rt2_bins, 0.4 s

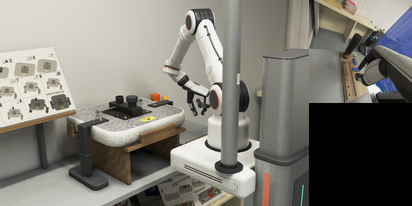R 527 -374 171, 0 -6 -100, -60 -79 5, 5, tips 22 48 176, 22 86 178, 9 62 105, -14 57 94, -30 55 84. Base. Camera -692 1026 748, 72 -64 -27, -67 -74 -3

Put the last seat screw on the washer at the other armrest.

0 127 94 100 125 125 70 246 128 128 128 128 128 128 128 128 128 128 128 128 128 128 128 128 128 128
